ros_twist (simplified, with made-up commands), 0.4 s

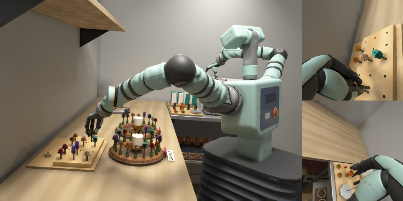R 456 -363 310, 0 0 -100, 100 0 0, 81, tips 13 -10 103, 18 89 104, 3 90 105. L 412 570 116, 6 18 -98, -100 -6 -7, 1, tips 13 -32 104, 20 -46 105, 5 -47 105. Base. Camera -383 1085 454, 67 -71 -20, -72 -69 7

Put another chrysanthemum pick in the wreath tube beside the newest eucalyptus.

right_twist: {linear: {x: 0.001, y: -0.001, z: -0.001}, angular: {x: 0.00, y: 0.00, z: 0.00}}
right_gripper: {position: 0.081}
right_thumb: {thumb_x: 0.000, thumb_y: 0.000, thumb_z: 0.000}
right_index: {index_x: 0.000, index_y: 0.000, index_z: 0.000}
right_middle: {middle_x: 0.000, middle_y: 0.000, middle_z: 0.000}
left_twist: {linear: {x: 0.105, y: -0.150, z: 0.090}, angular: {x: 0.00, y: 0.00, z: 0.00}}
left_gripper: {position: 0.000}
left_thumb: {thumb_x: 0.000, thumb_y: 0.000, thumb_z: 0.000}
left_index: {index_x: 0.000, index_y: 0.006, index_z: -0.002}
left_middle: {middle_x: 0.000, middle_y: 0.000, middle_z: 0.000}
cmd_vel: {linear: {x: 0.000, y: 0.000}, angular: {z: 0.000}}
